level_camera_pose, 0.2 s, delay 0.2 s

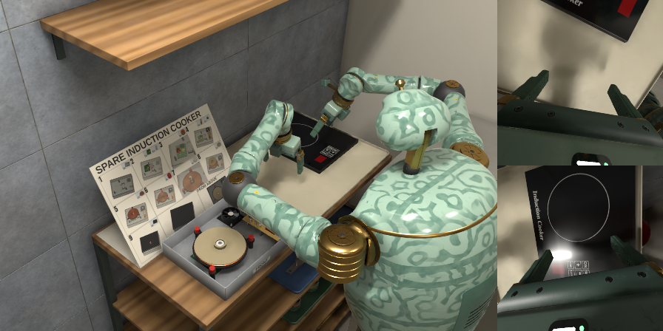R 265 1001 1512, -40 91 10, 55 15 82, 108. L 120 1001 1306, 12 97 19, 86 0 -51, 110. Base. Camera 1079, 1 61 79, 100 -1 0
R566750628460591510555515582108 L530750577512597519586500449110 B500500500

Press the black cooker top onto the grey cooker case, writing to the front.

R573753641459591512560517578108 L539755591518596520575500434110
